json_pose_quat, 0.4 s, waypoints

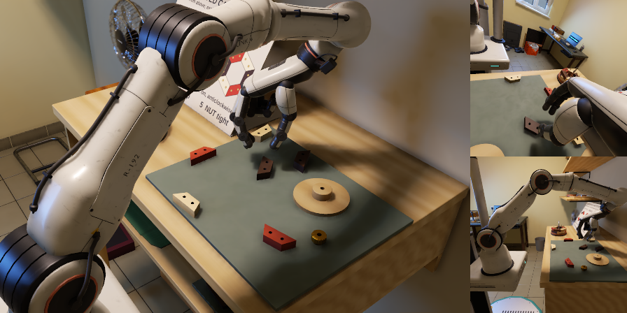R 578 176 81, -14 -10 -99, -64 77 1, 34, tips 22 39 176, 33 94 178, 9 94 178, -14 57 94, -30 56 85. Base. Camera -11 -499 661, 50 65 -57, 80 -60 2
{"arm": {"position": [0.578, 0.176, 0.081], "rotation": [0.080, 0.340, -0.937, 0.022], "gripper": 0.034, "thumb": [0.022, 0.039, 0.176], "index": [0.033, 0.094, 0.178], "middle": [0.009, 0.094, 0.178], "ring": [-0.014, 0.057, 0.094], "little": [-0.030, 0.056, 0.085]}, "base": [0.000, 0.000, 0.000]}

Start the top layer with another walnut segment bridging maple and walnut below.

{"arm": {"position": [0.586, 0.161, 0.060], "rotation": [0.081, 0.338, -0.937, 0.028], "thumb": [0.022, 0.039, 0.177], "ring": [-0.014, 0.057, 0.093], "little": [-0.030, 0.055, 0.085]}}
